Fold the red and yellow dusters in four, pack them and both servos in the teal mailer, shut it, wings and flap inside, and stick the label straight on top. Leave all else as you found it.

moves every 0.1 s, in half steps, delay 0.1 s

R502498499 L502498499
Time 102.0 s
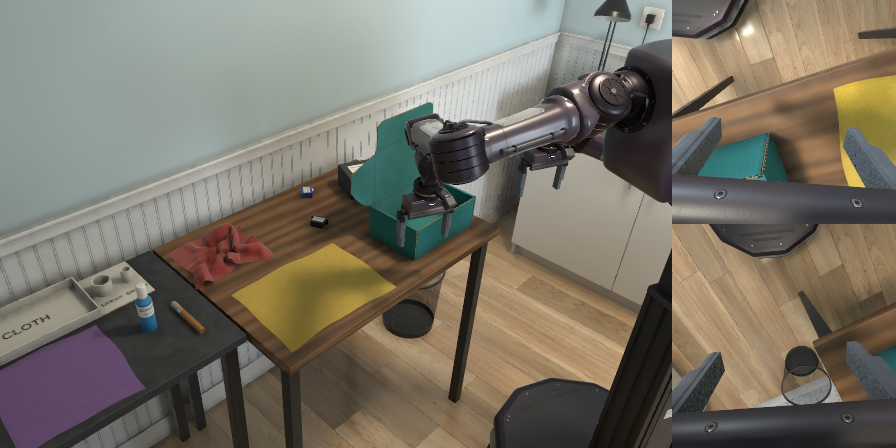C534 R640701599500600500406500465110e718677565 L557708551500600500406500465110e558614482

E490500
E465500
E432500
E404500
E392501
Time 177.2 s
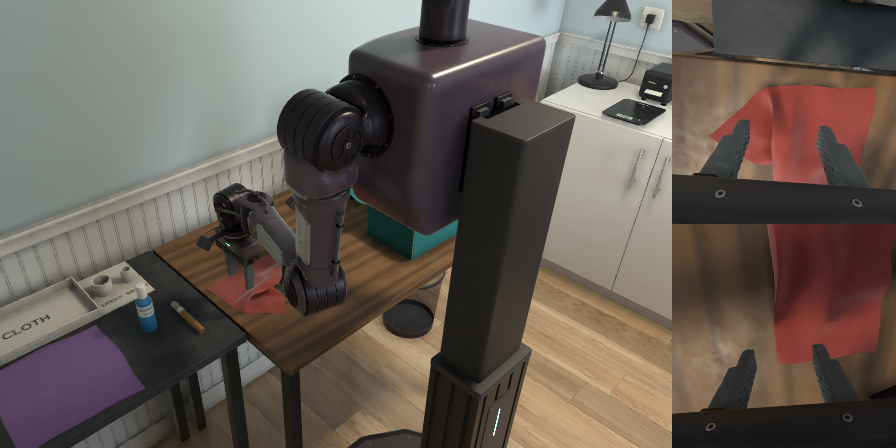C534 R493723568500600500430500572050e571659526 L447719522500600500430500572060e496660447

R501498496
R500498494 L501498496
hold
hold
hold
R506524497500500500490 L508538497500500500490
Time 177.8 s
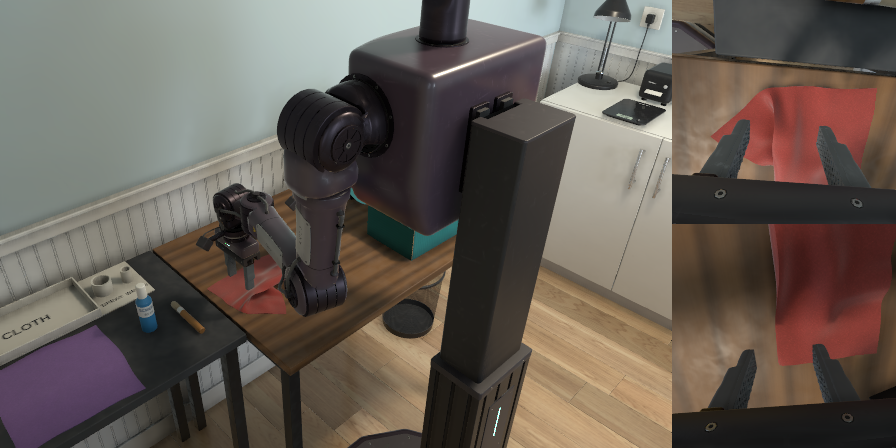C534 R493723567500600500430500572050e571659526 L447719522500600500430500572060e496660447

R511548494 L514574497
R510556495 L513576495
R506552500 L507560498e514498526
R501540499 L503542500
R501526499 L501526499
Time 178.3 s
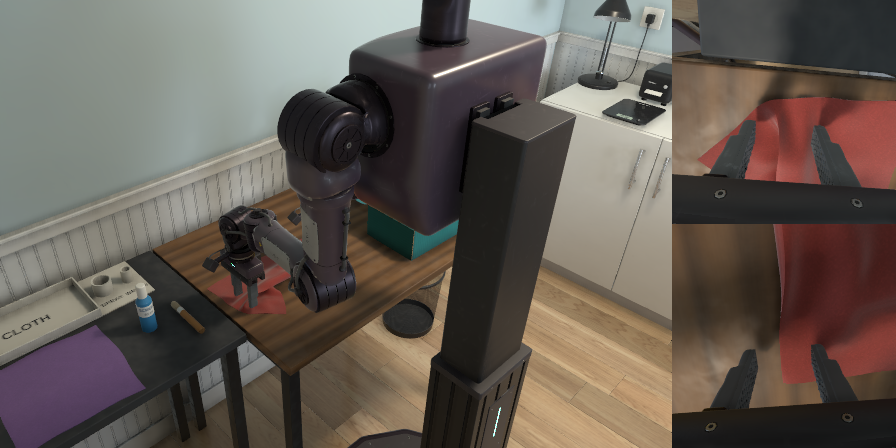C534 R494735567501600500430500572040e572659530 L449735521500600500430500572050e500660450

R501512499 L503512497
hold
hold
R504506498499500499460 L500506497499500499490
L501506496500500500490
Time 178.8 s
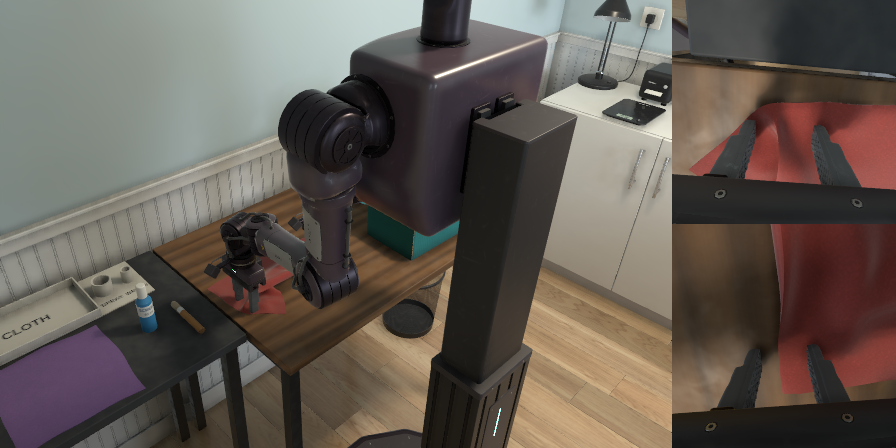C534 R494737567500600501430499572040e572658531 L449738521500600500430500572050e500660452

L503506497500500500490
hold
hold
L501506496500500500490
L501506496500500500490
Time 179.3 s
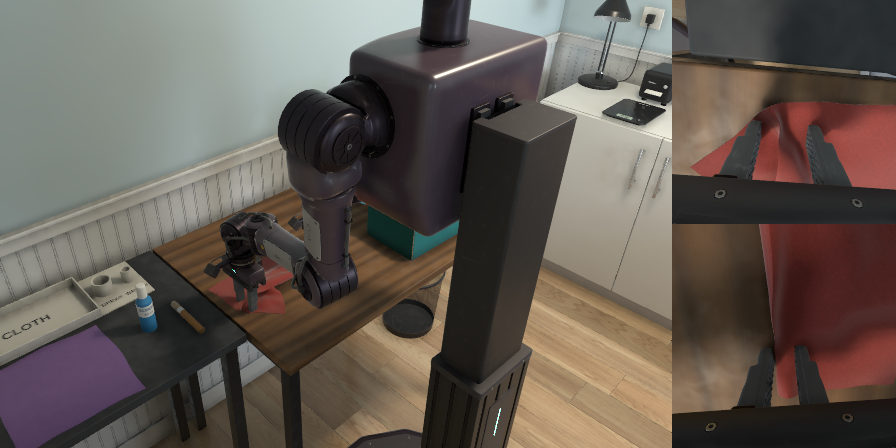C534 R494737567500600501430499572011e572658531 L449738521500600500430500572040e500660452

L501506496500498500490
L501506496500498500490
L501506496500500500490
L501506496500500500490
L500506497500500500494
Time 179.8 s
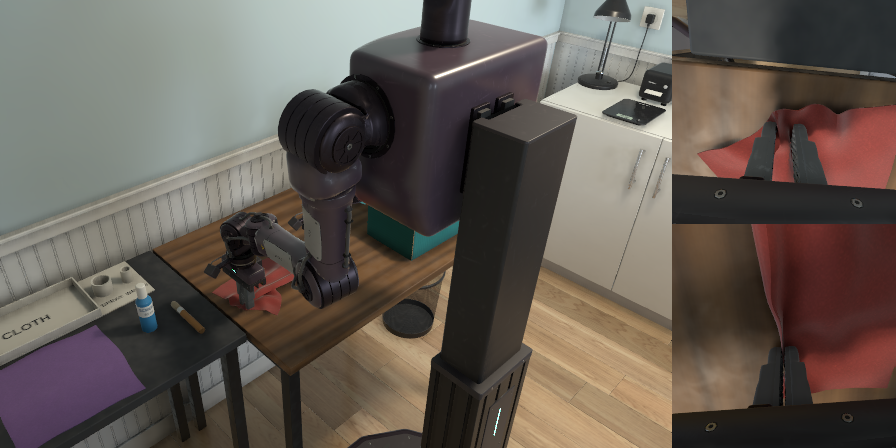C534 R494737567500600501430499572002e572658531 L449738521500600500430500572012e500660452

L500506497500500500494
hold
hold
hold
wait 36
R505492494 L501490496
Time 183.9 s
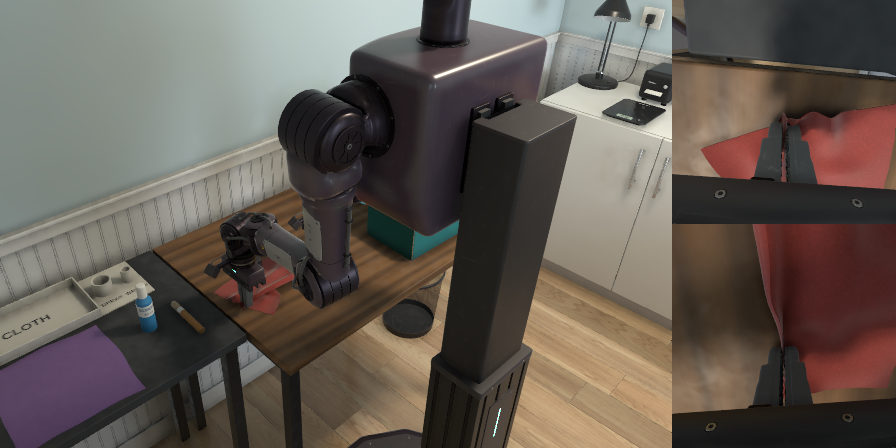C534 R494737567500600501430499572002e572658531 L449737522500600501430499572004e501660452

R504472493 L501472496
R501446496 L501446496
R503428494 L504428496
R503420494 L504420496
R504420496 L503422497
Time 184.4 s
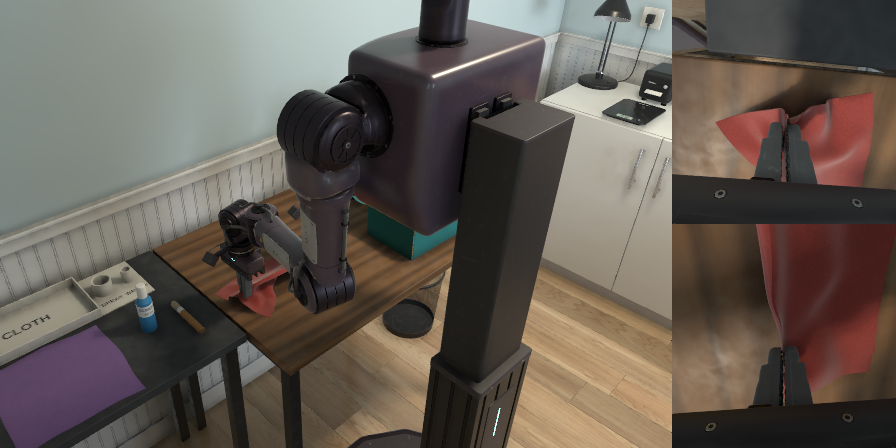C534 R494727566500600500430500572002e573659526 L449727521500600501430500572004e499660448

R503422497 L501422499
R503422497e472496474 L501422499
R503420497 L501420499
R504426496 L501426499
R504456496 L504456498
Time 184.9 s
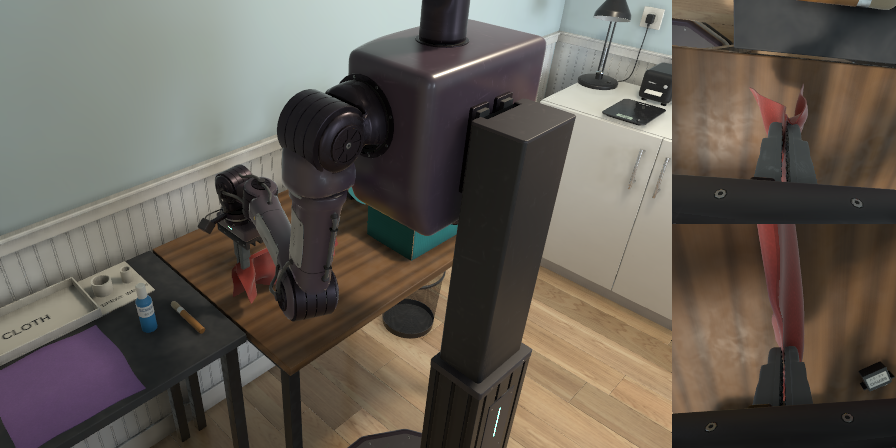C534 R495705566500600500430500572002e568659518 L450705521500600501430500572004e491660443

L503486497
L503498500
hold
hold
R501498499
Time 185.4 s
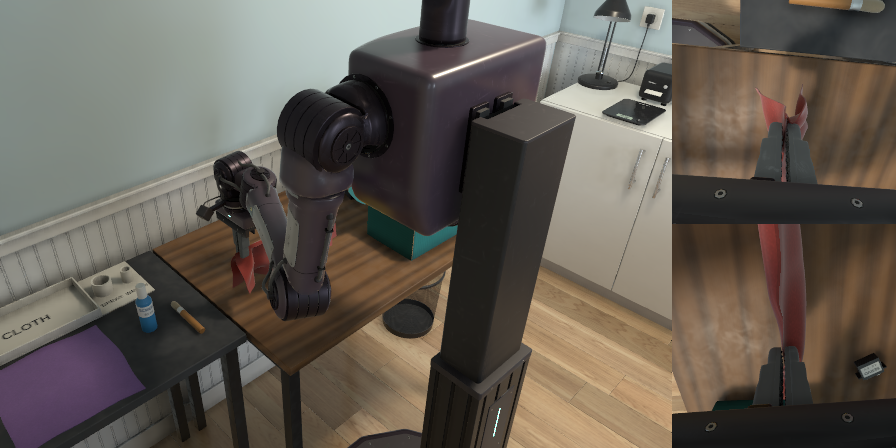C534 R495699565500600500430500572002e567659516 L450699521500600500430500572004e489660442

hold
hold
hold
hold
hold
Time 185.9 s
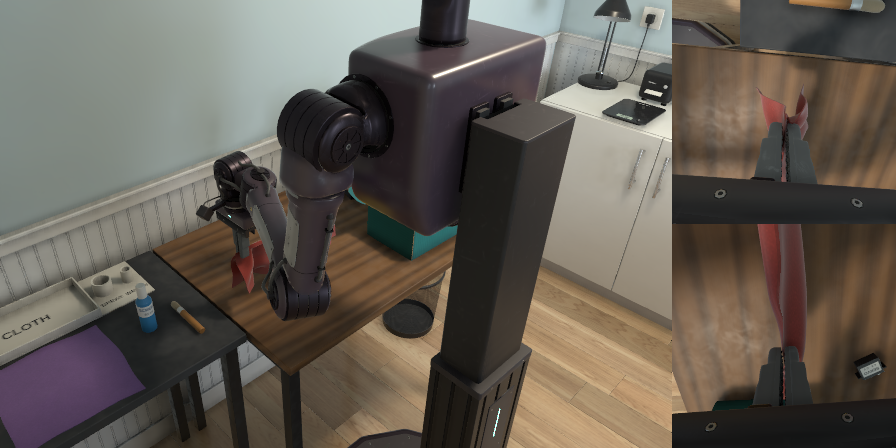C534 R495699565500600500430500572002e567659516 L450699521500600500430500572004e489660442

hold
hold
hold
hold
hold
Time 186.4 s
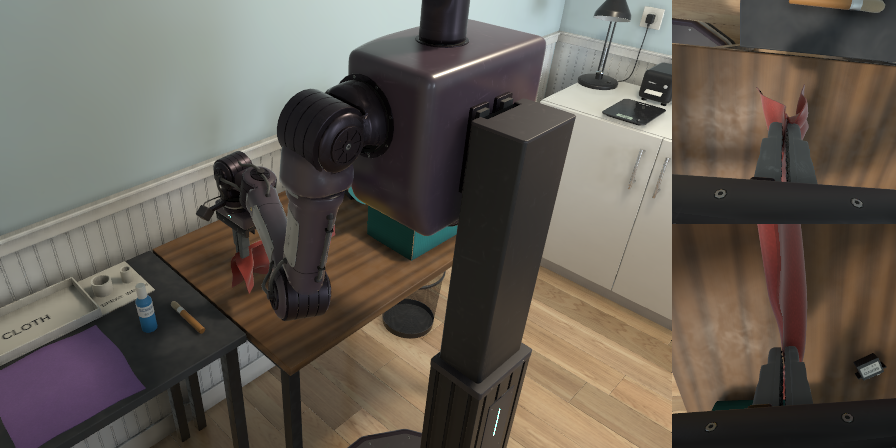C534 R495699565500600500430500572002e567659516 L450699521500600500430500572004e489660442

hold
R499504501510500509500 L497504503509500511500
R495508506519500520500 L495508506518500519500
R497508506522500523500 L497508503522500520500
R497508506522500523500 L497508503524500522500
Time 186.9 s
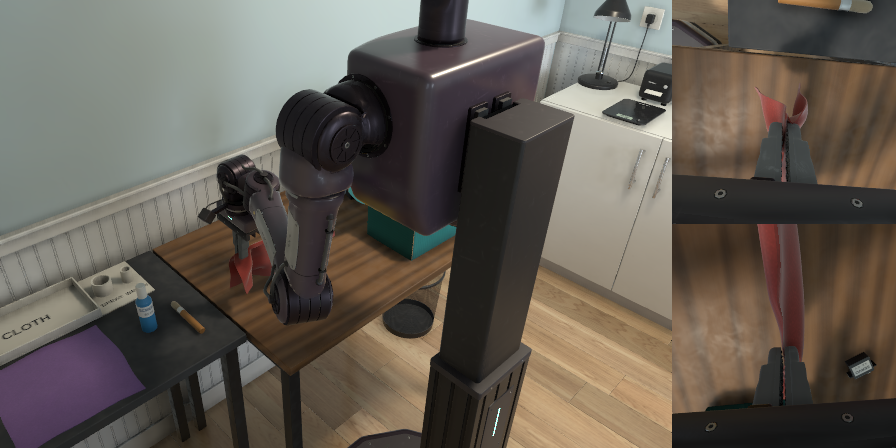C534 R494700566493599508431490571002e573660517 L449701522493600507431490571004e491660439

R495508506522500523500 L495508506522500523500
R493508507521500522500 L495508509522500523500e538498473
R492508506521498522500 L495508506524500522500e551498477
R493508505522498523500 L496508504524500522500e556496475
R496506504522500523500e554450601 L496506504522500523500e550492475
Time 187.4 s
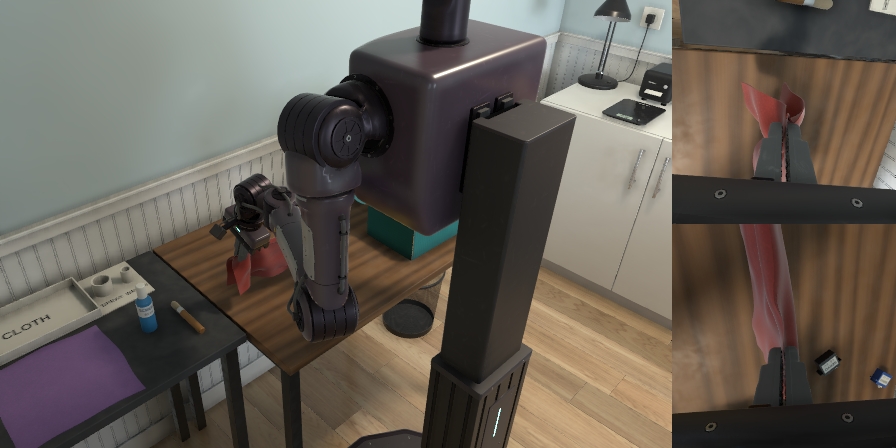C534 R492703568473592528435461566002e595657536 L447703523473592528436461566004e502660430

R499506504521500522500e534452578 L496504504521500522500
R500502503515500514500 L499502501513500512500
L499500499
hold
hold
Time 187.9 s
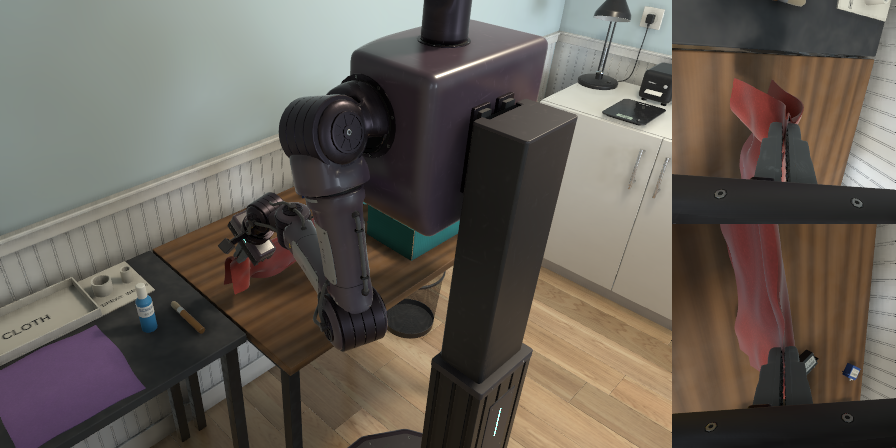C534 R492704569461582541442443559002e603647554 L447704525461583540442444559004e511658425

hold
hold
hold
hold
hold
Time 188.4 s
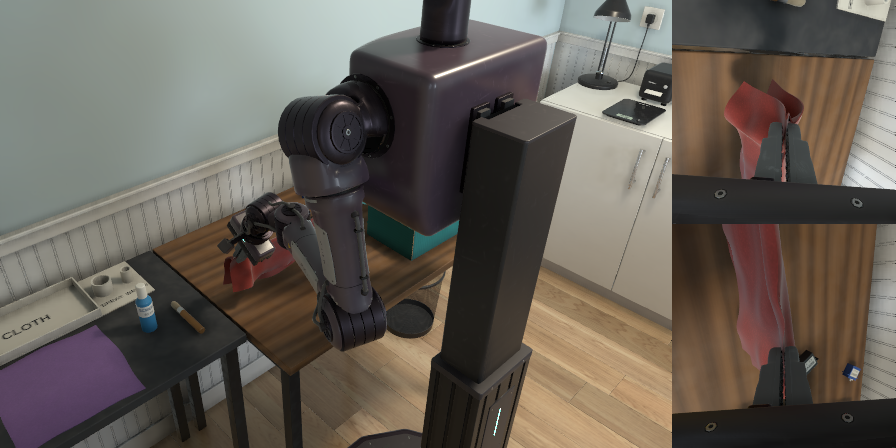C534 R492704569461583541442444559002e603647554 L446704525461583540442444559004e511658425

hold
hold
hold
hold
hold
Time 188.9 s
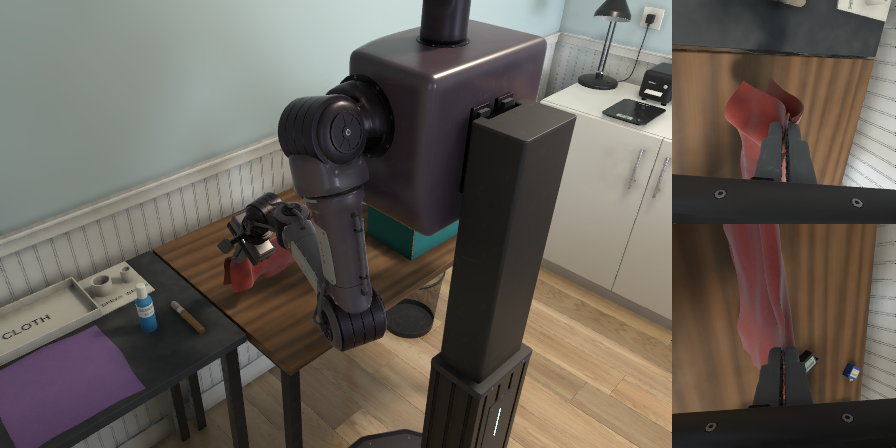C534 R492704569461583541442444559002e603647554 L446704525461583540442444559004e511658425

hold
R512514487499500499500 L512518487504500504500
R523528475 L524536473507500507500
R528532469499500499500 L530542468507500507500
R528532469497500497500 L528542469507500507500
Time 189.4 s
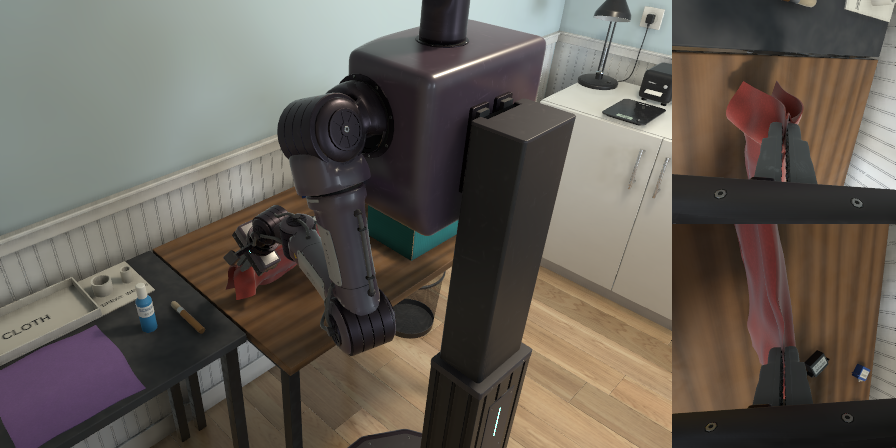C534 R495708566461583540442445560002e604647554 L450709521458580543444440557004e515657421

R528536469496500496500 L527542471507500507500
R528534469494500495500 L527540471506500505500
R530534468493500493500e511500491 L533538467500500500500
R534536463491500492500e513506477 L535536465496500496500
R537536463490500491500e518514460 L535536462494500495500
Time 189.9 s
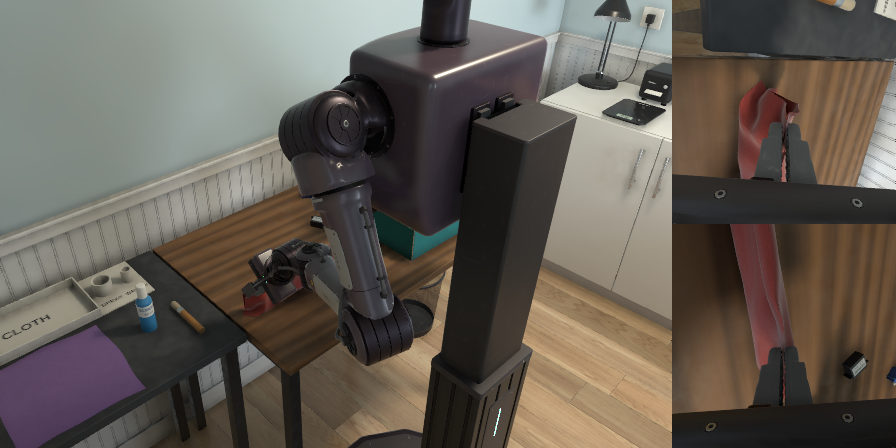C534 R503718557466587535439451562002e607646552 L458721513456578545446437555004e520652412

R538536462488500489500 L537534460491500492500
R537534463488500486500 L537532463488500486500
R534534463485500484500 L535528465485500484500e514494499
R532534465482500484500 L532526465479500481500
R532532465482500484500 L532522465476500478500
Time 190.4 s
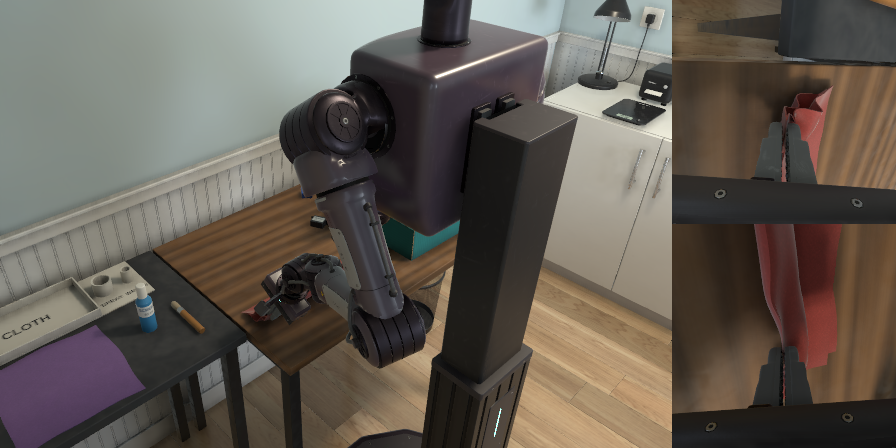C534 R513728547477595523434468568002e611650541 L468730503465587536439450562004e524649409

R532526465484500482500 L531518466476500476500
R530522468482500481500 L530516468476500476500
R527518471481500482500 L527514471476500478500
R524512473482500484500 L524512473478500480500
R516506482491500489500 L515506484485500486500
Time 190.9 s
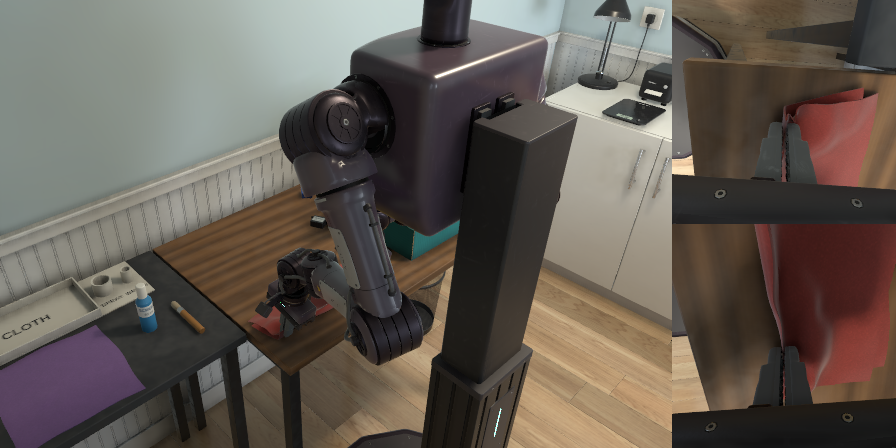C534 R521735539493600506430491571002e610655525 L476735495485598515432479570004e523651411

hold
hold
hold
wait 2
R500498500
hold
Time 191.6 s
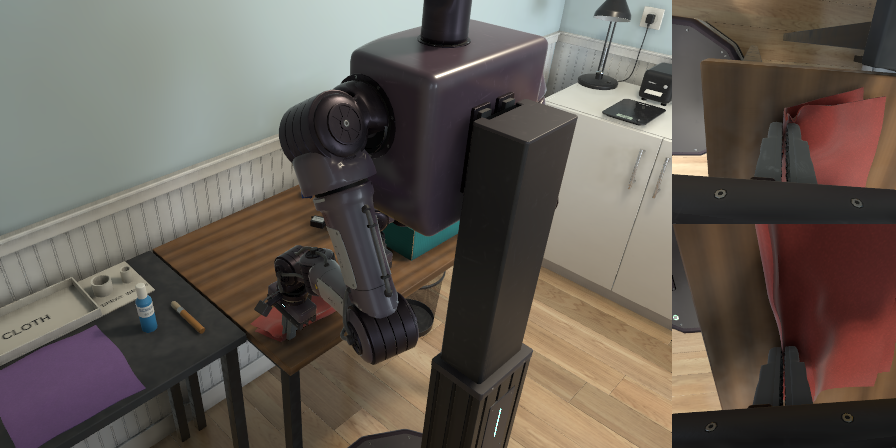C534 R522736537497600504430495571002e608656520 L477735493490599511431485571004e522652413

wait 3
R504500496500500500538 L504500496499500499537
R507500493499500499500 L507500493497500497500
R508498491 L508500491497500497500
R507498493499500499500 L508500491498500496500
R507498493 L508500491498500496500
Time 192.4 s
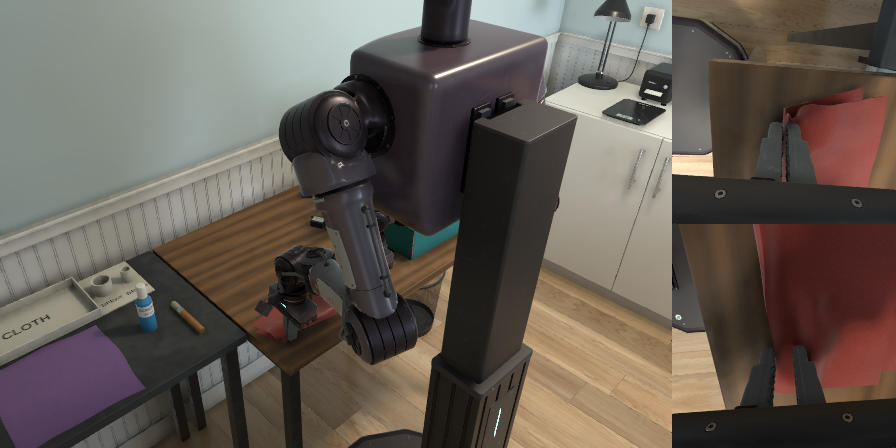C534 R523735537497600503430496571023e609656520 L478735492491599509431487571006e521652412

R508494491499500499500 L507494493497500497500
R507474493499500499500 L505476494497500497500
R504454493497500497500 L504454496496500496500
R504446493497500497500 L505446494496500496500
R503448494497498497540 L501444490496500496460
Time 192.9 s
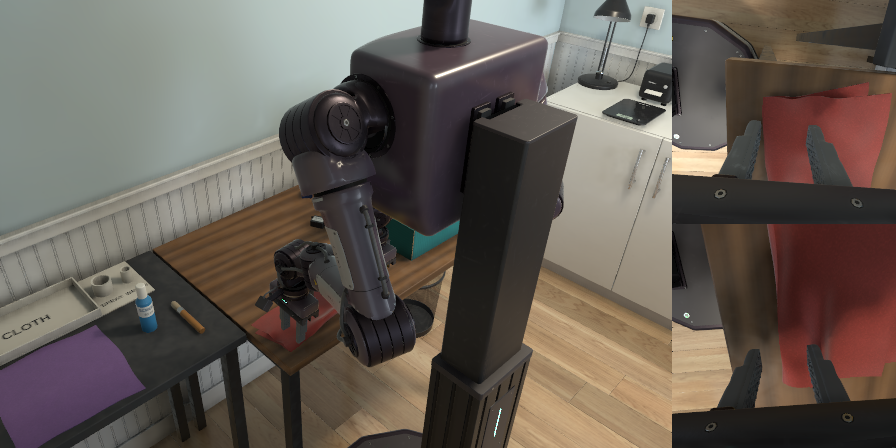C534 R525730535499600501430498571040e610655514 L480730491495600506430492571041e519651410

R493466493499484499500 L491436481496500496500
R481486491501470499500 L480428471496500496500
R474496490501464499500 L477426466496500496500
R475496488500464500500 L477426463e482490475
R477496487500464500500 L477426463497500497500
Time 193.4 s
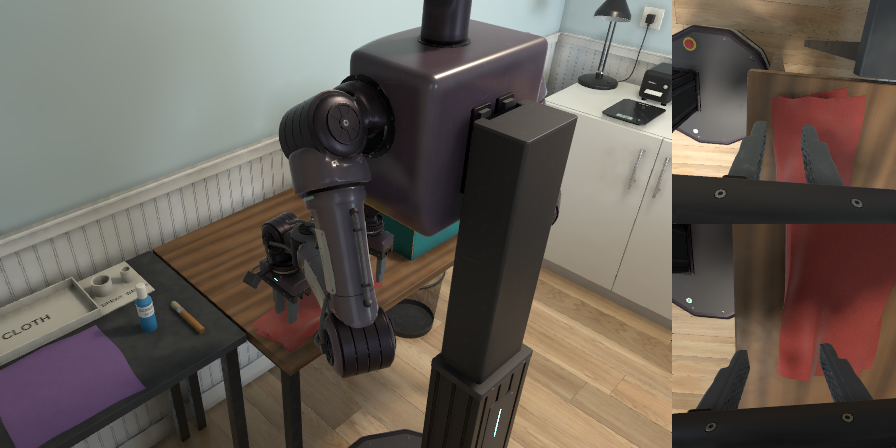C534 R521722533500600500418500557070e606656511 L476712485498600502430497571024e513649403

R475494488500462500500 L479432464497500497500
R475494488500462500500 L488458478
R475496488500464500500
R477496490500464500500e463508504 L500498500497500500500
R475496488499464501500e463506502
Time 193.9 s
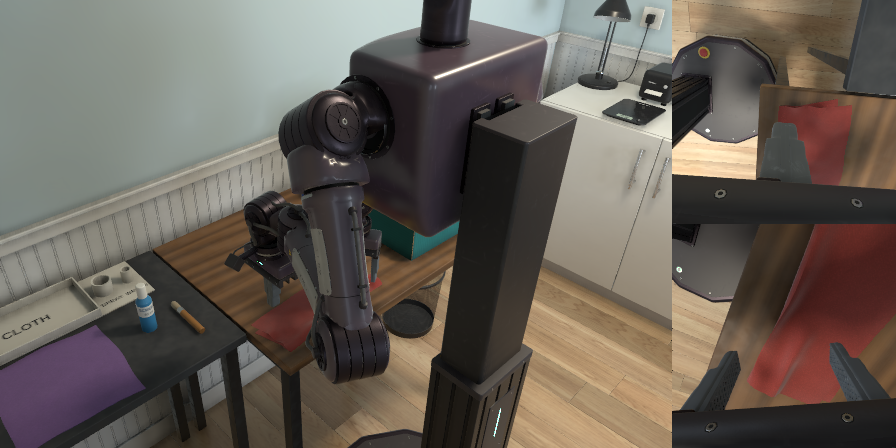C534 R514721530500600501403500524080e599659513 L472698478500600501430499572000e510647398

R475494488499464501500e469504501
R477494487500464500500e472502501
R475494488500464500500
R478496488500464500500
R477496490500464500500
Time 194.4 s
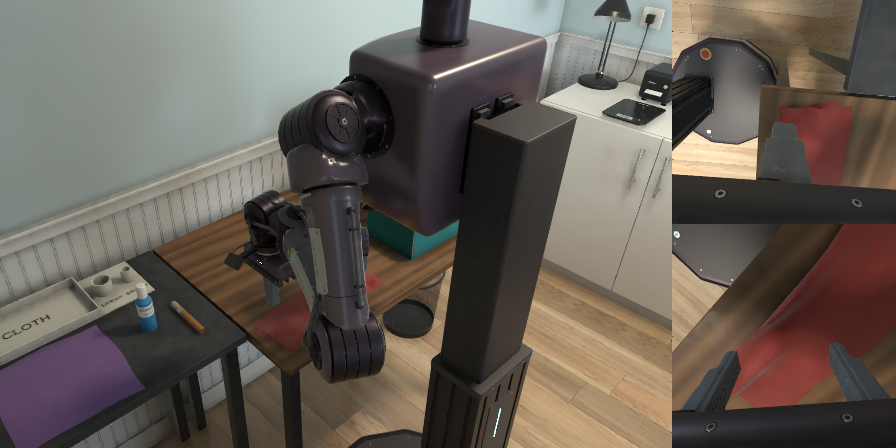C534 R507720527500600500401500489080e590660514 L472698478500600500430500572000e509647398

R475496488500464500500
R475494488500464500500
R477494490500464500500
R477496490500464500500
R475494488500462500500
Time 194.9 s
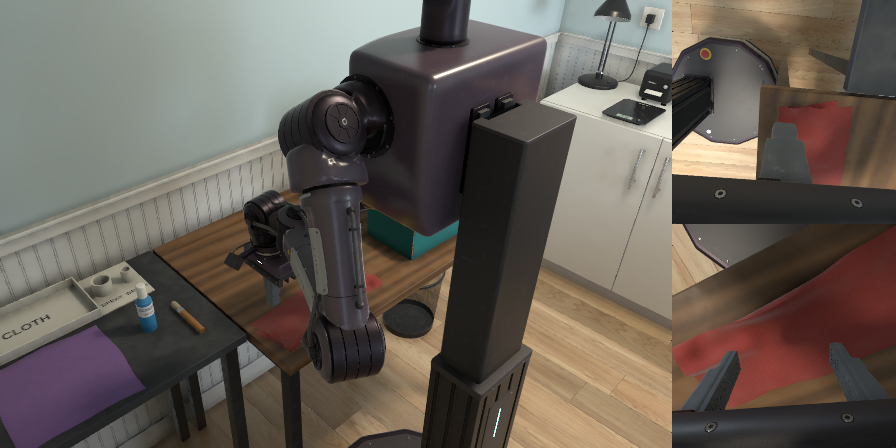C534 R500719524500600500411500455080e582660515 L472698478500600500430500572000e509647399

R475494488500462500500
R477496490500466500500
R490498493500480500500
hold
R503498500
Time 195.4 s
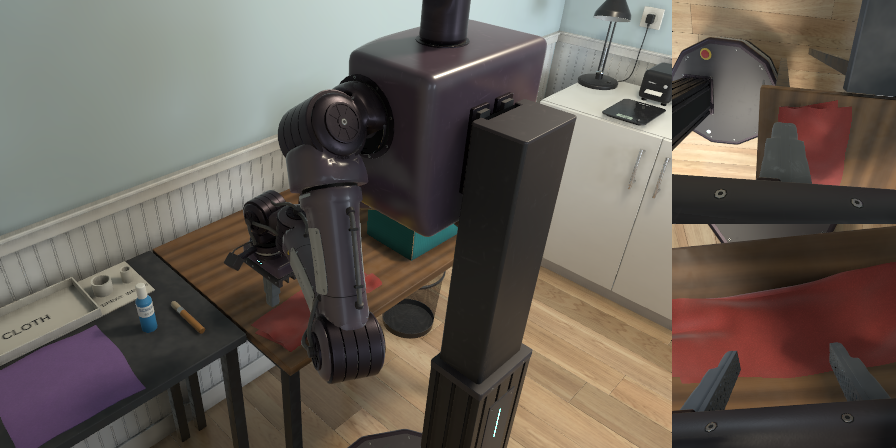C534 R493718521500600500429500430080e575660516 L472698478500600500430500572000e509647398

hold
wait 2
R503500500
R504500501 L501500501
hold
hold
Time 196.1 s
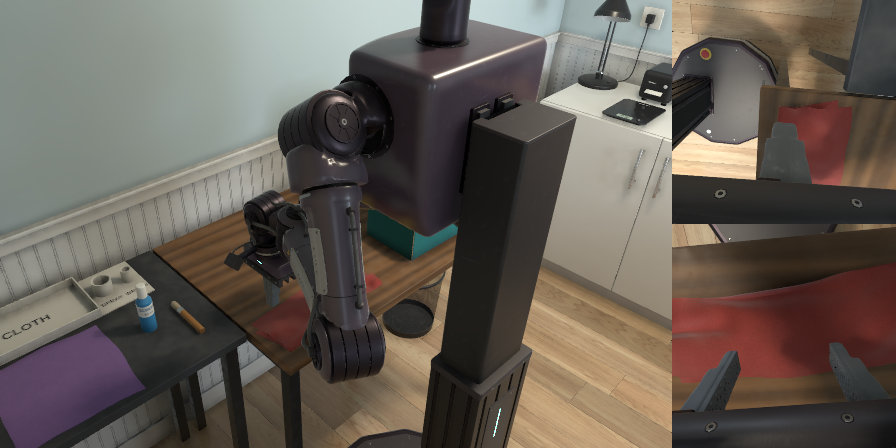C534 R494718521500600500428500430080e575660515 L472698478500600500430500572000e509647399

hold
R501536514
R500574527
R503580527
R503566514499500501500e494488563
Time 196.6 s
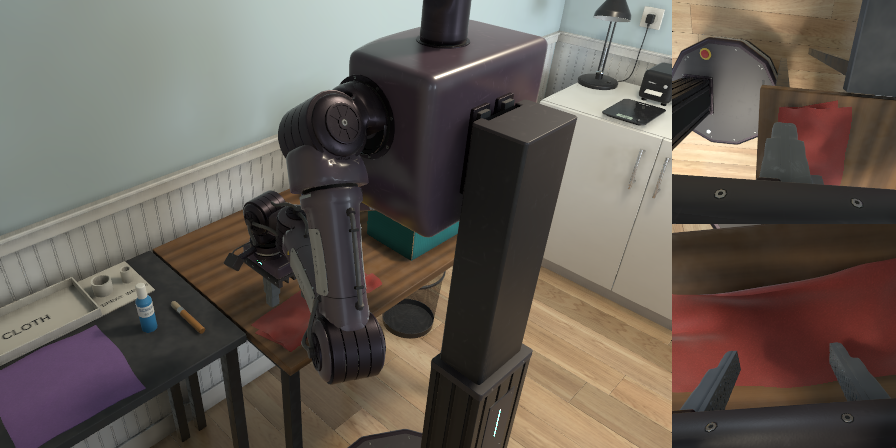C534 R494729525501600501428501430080e575660525 L472698478500600500430500572000e509648399

R503548503
R503532500
R503514500
R504508501
R504508501500500500490 L501500501
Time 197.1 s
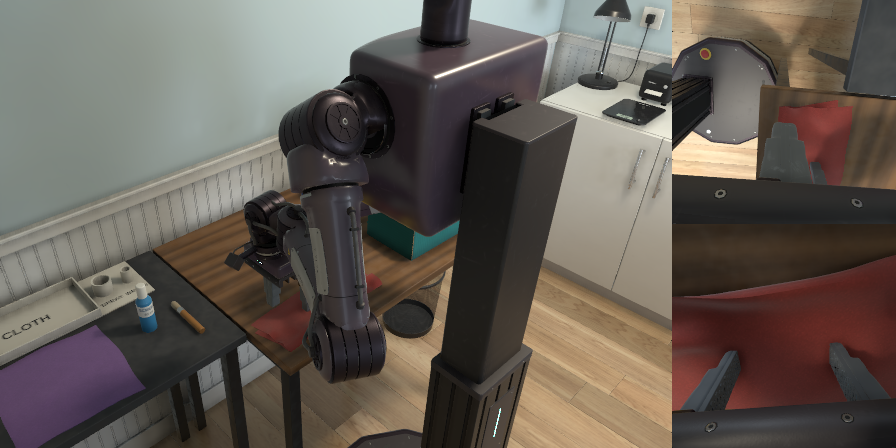C534 R493737526500600500429500430080e574658535 L472698478500600500430500572000e509647399

R504508501500500500490
R504508501500500500490
hold
hold
R506508500500500500490
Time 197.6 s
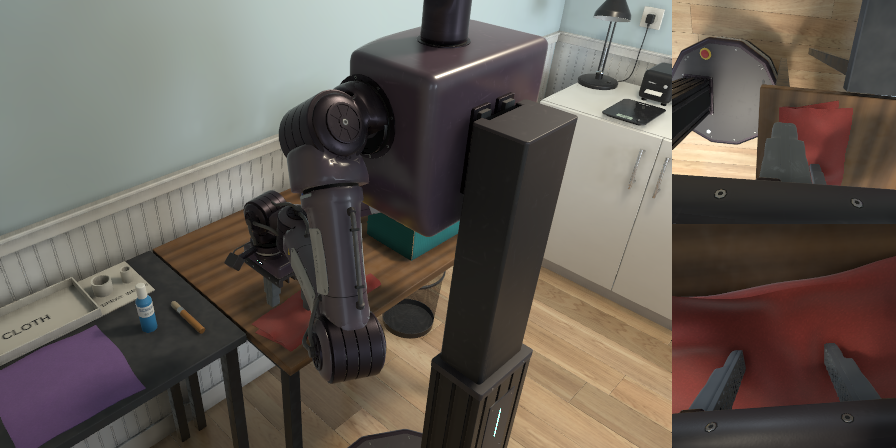C534 R493737526499600500429500430070e574658535 L472698478500600500430500572000e509648399

R506508500500500500490
R506508500499500499490
hold
R504508498500500500490
R504508498500500500490
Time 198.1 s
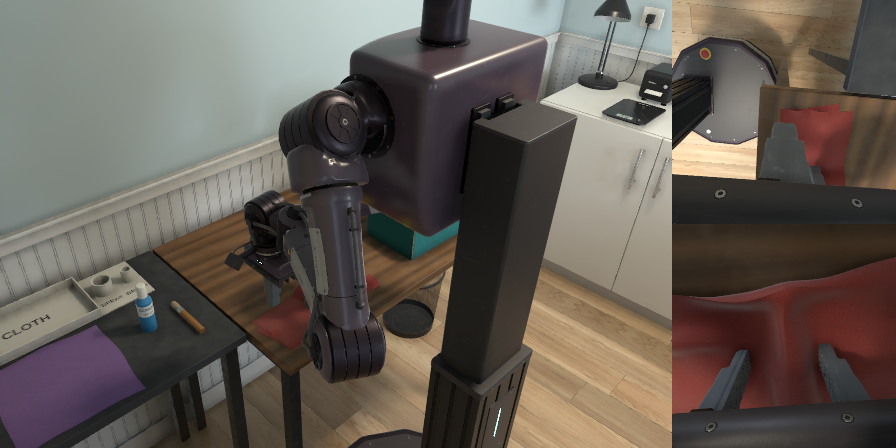C534 R493737526500600500429500430061e574658534 L472698478500600500430500572000e509648399

R506508500500500500490
R506508500500500500490
R506508500500500500490
R506508500499500499490
R506508500499500499490
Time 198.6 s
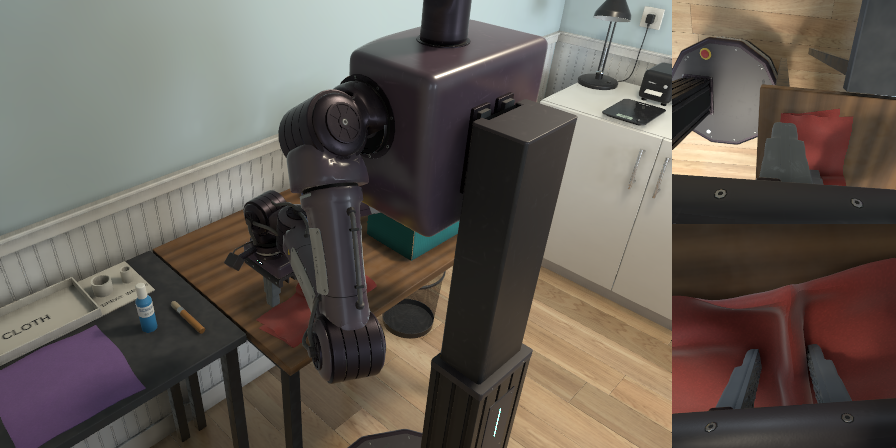C534 R493737526499600500429500430039e574658535 L472698478500600500430500572000e509648399

R504508498501500499490
R504508498501500499490
R506508500500500500490
R507508501500500500490
R507508501500500500490
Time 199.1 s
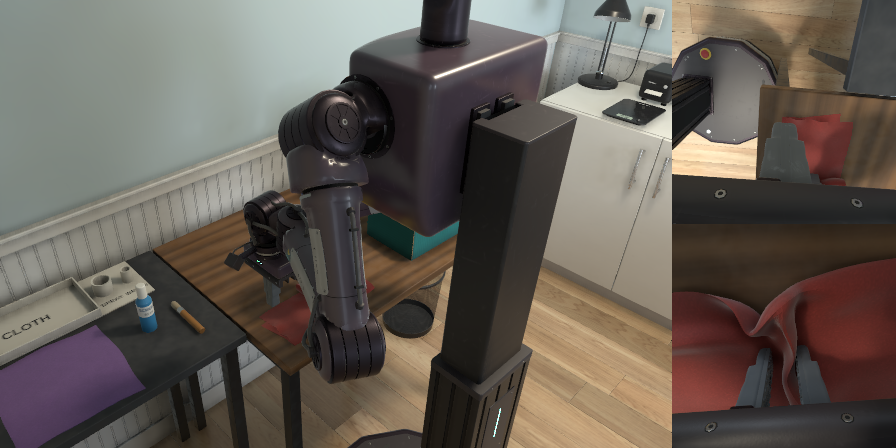C534 R493737526499600500429500430014e574658535 L472698478500600500430500572000e509648399

R506508500499500499493
R506508500500500497494
hold
hold
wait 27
R507468501506500505500
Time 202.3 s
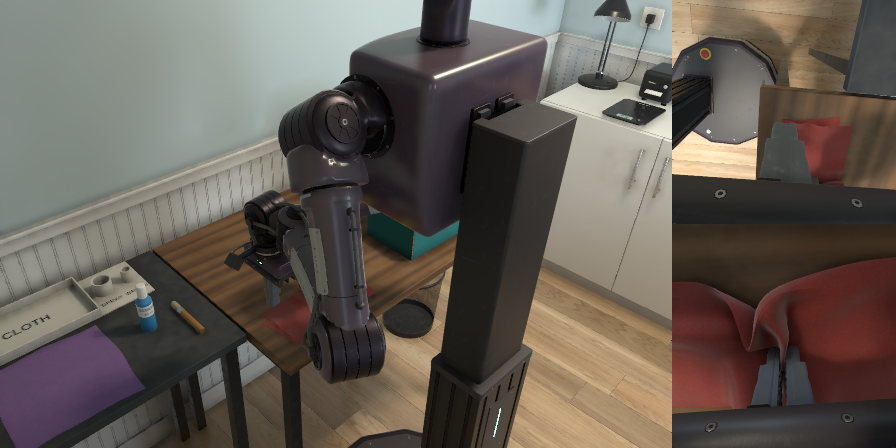C534 R493737526500600500429500430003e574658534 L472698478500600500430500572000e509648399

R507430501512500511500
R503410500515500514500
R503408497515502514500
R503408500515500514500
R501408501515500514500
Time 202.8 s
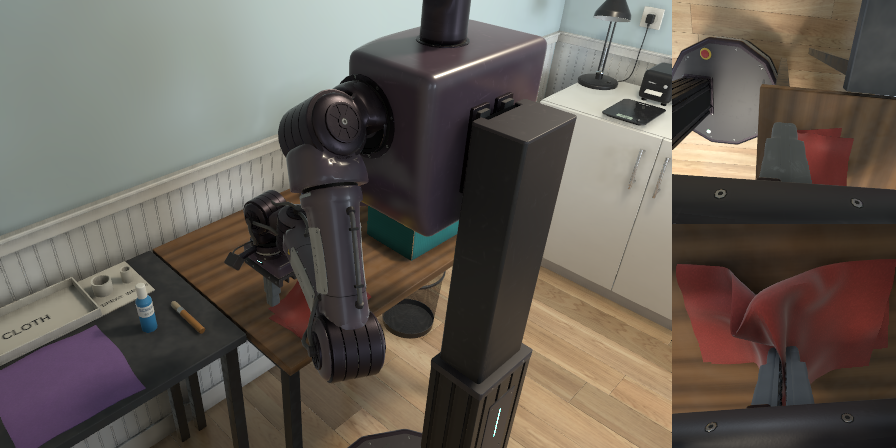C534 R494720526490599510429500430003e582659532 L472698478500600500430500572000e509647399

R500408500515500514500
R500414500513500512500e506504473
R501446501509500508500e499502480
Re498500493
hold
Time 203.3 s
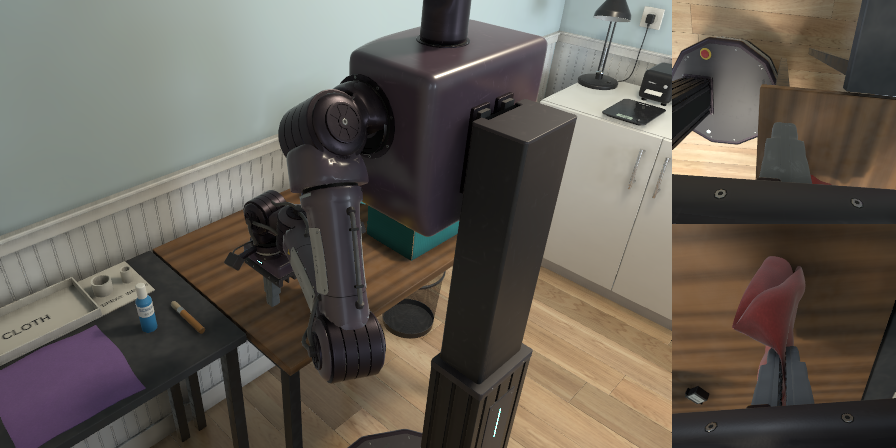C534 R494698526479596521429500430003e586660526 L472698478500600500430500572000e509648399

hold
hold
hold
R503498497
hold
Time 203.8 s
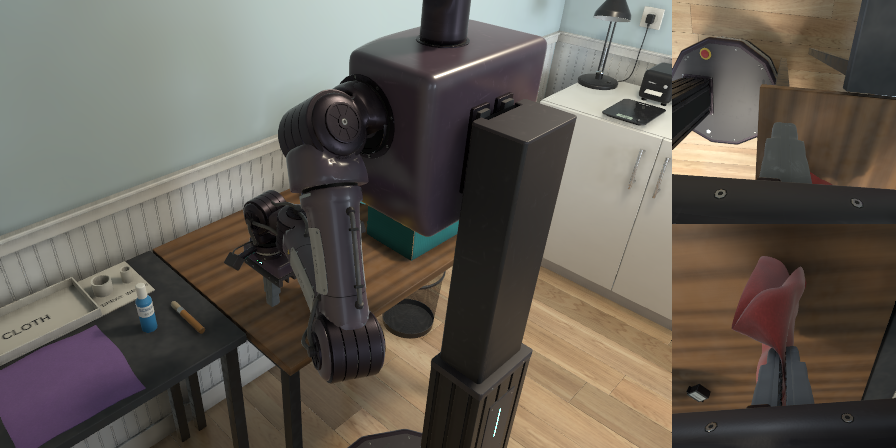C534 R494698526479596521429500430003e586660526 L472698478500600500430500572000e509648399

hold
hold
hold
hold
hold
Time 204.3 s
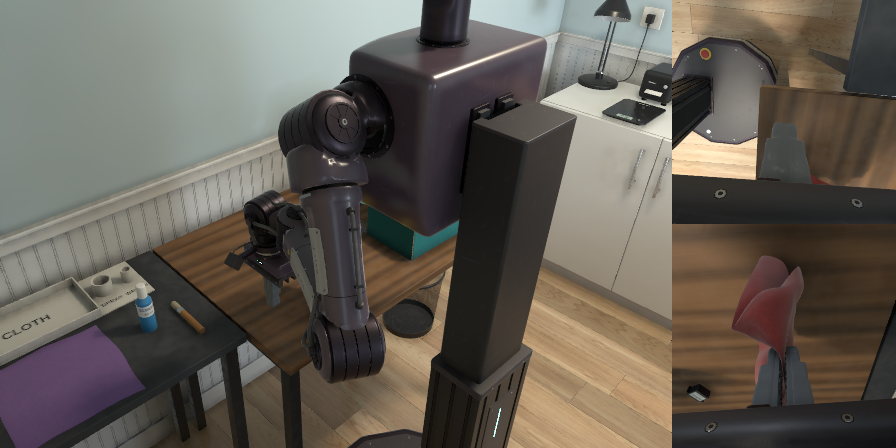C534 R494698526479596521429500430003e586660526 L472698478500600500430500572000e509648399

hold
hold
hold
hold
hold
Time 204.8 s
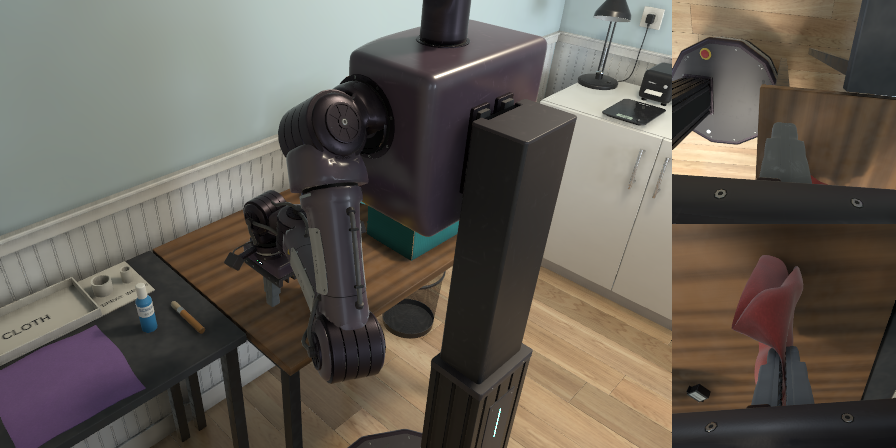C534 R494698526479596521429500430003e586660526 L472698478500600500430500572000e509648399

hold
hold
hold
hold
hold
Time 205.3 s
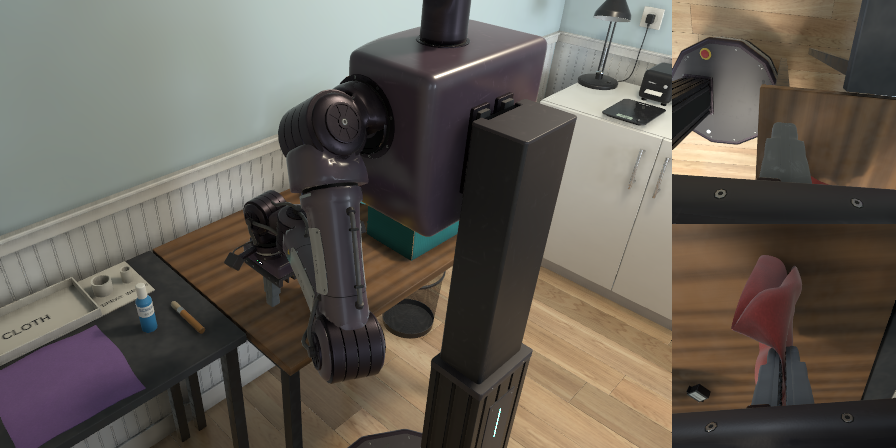C534 R494698526479596521429500430003e586660526 L472698478500600500430500572000e509648399

hold
hold
hold
R506498505 L500498497500498500540
R527490530504502504500 L489494485503486500540
R551480557507502507500 L476490473507472501540
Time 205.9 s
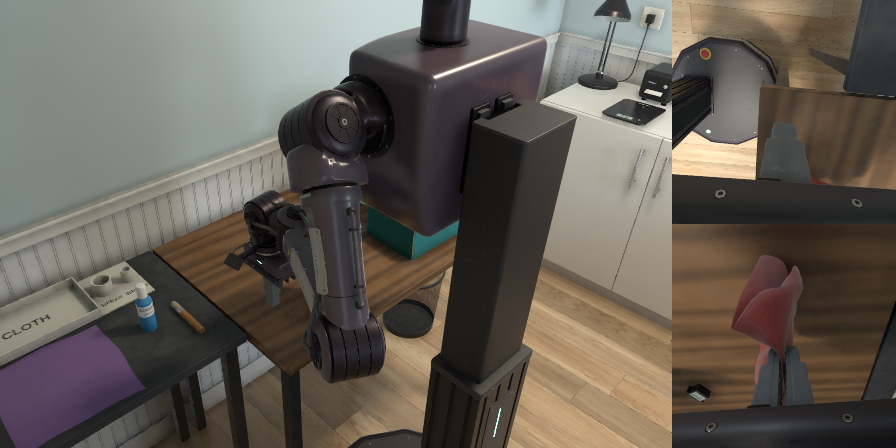C534 R494698526479595521429500430003e586660525 L471698478500600500430500571000e509648399

R562476571509502508500 L473490467507466501540
R564478572510502509500 L472490466506464503540
R561478572510502509500 L469490466506464503540
R560476571510502509500 L467490465504466501540
R558476570509502508500 L467490465504466501527
